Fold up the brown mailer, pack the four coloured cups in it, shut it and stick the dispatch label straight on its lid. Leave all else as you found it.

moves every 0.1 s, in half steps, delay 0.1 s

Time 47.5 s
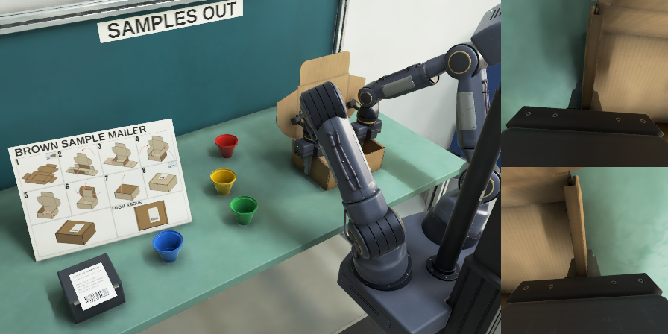C536 R595728586499600500586500551009e643622545 L547726556500600500586500551009e539628489

L504524498
L504526498501500498506
L504530498500500500514
L504532498498500499504
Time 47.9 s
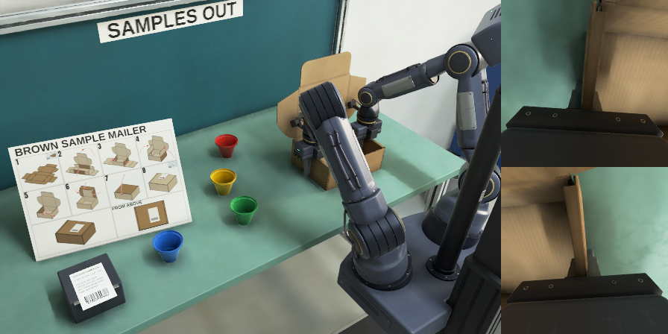C536 R595728586499600500586500551009e643622545 L547728556500600501586499551016e538628490

L502532497498500499496
hold
hold
L502532497497500500496
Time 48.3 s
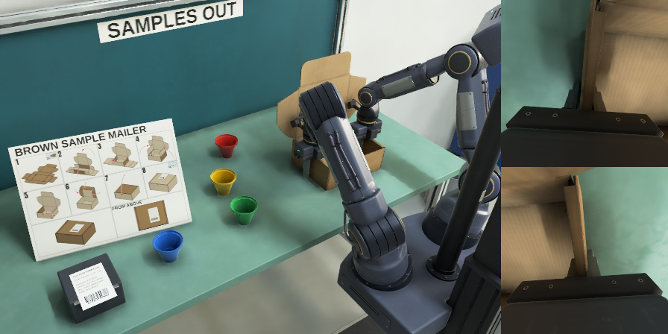C536 R595728586499600500586500551009e643622545 L547728556501600502586499551019e538628490

hold
hold
hold
hold
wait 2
